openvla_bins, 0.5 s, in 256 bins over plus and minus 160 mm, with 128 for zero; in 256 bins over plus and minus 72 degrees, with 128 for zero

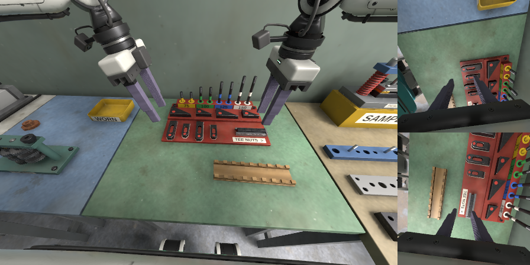R 199 -53 403, -1 67 75, 5 -74 67, 43. L -123 -68 399, 25 66 71, 5 -74 67, 60. Base. Head 3 48. Camera 392, 0 -67 -74

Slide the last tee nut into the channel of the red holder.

134 126 118 128 128 128 120 128 128 128 128 128 128 120 128 128 128 128 128
